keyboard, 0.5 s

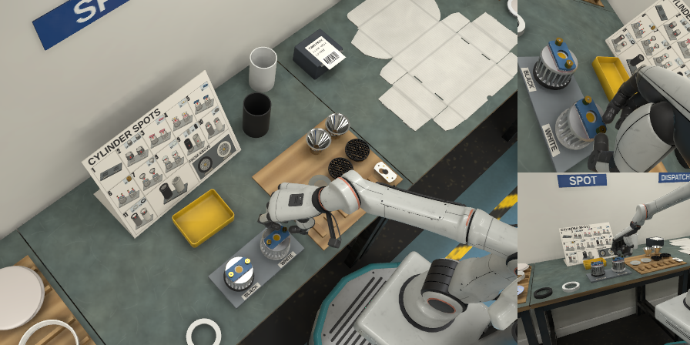R 133 1476 568, 1 100 1, -98 1 18, 8, tips 25 46 155, 25 88 157, 9 62 105, -14 57 94, -30 55 85. Base. Camera 1566, 4 89 45, 100 -4 0

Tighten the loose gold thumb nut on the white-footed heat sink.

> a3 r1 q28 x1
